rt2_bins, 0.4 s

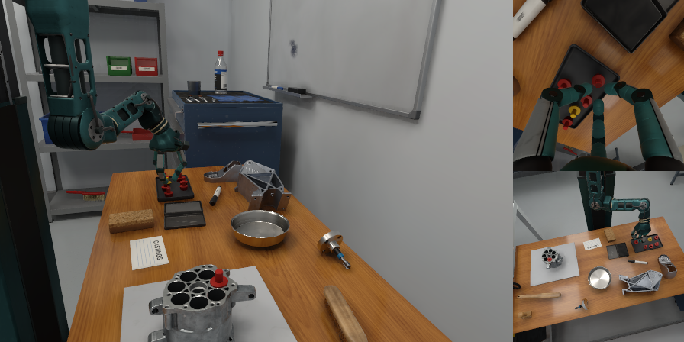R 235 257 69, 0 -1 -100, -97 -23 0, 23, tips 0 -20 152, 17 10 152, -17 10 152. Base. Camera 332 -762 427, 18 93 -31, 98 -17 3

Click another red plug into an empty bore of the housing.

0 129 128 122 128 128 128 215 128 128 128 128 128 128 128 128 128 128 128 128
